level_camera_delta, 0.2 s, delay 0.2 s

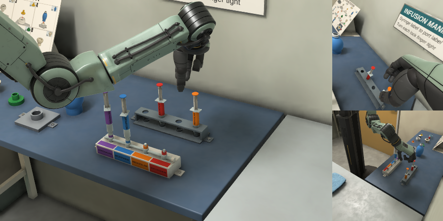R 3 702 1292, -14 99 5, 12 -3 99, 38, tips 19 28 148, 31 85 150, 8 85 150, -13 49 80. Base. Camera 903, -3 52 85, 100 5 0

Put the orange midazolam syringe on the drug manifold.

R534522514500501499501t500500500i500500500m500500500r500500499 B500500500
